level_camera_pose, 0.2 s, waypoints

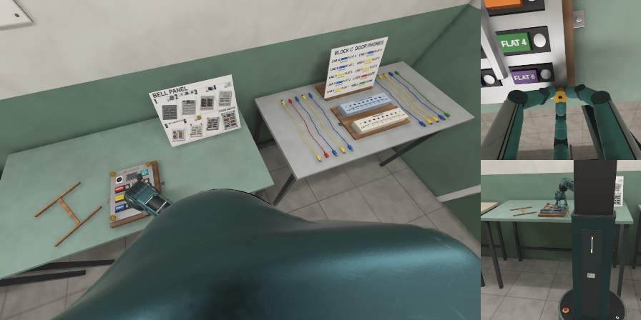R -402 797 193, 1 100 -2, 96 -1 -28, 16, tips 0 -18 151, 14 8 151, -13 8 151. Base. Head -17 62. Camera 1707, 0 88 47, 100 0 0
R399699298501600498596499472016t500500500i500500500m500500500 B500500500 E500500

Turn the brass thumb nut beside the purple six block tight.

R399699298500600500595500469010t500520489i477485483m522485483
